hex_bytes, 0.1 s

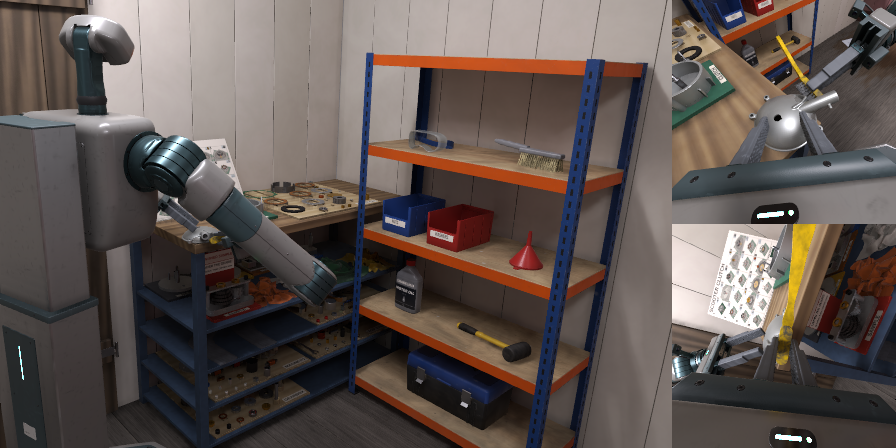R -363 588 1806, -54 28 79, 35 93 -9, 21. L -465 564 1867, 75 65 11, 15 0 -99, 57. Base. Camera 1470, 1 28 96, 100 -4 0

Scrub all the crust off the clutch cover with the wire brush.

7FD8007FB800800800FF58008008008008008008CE800800800
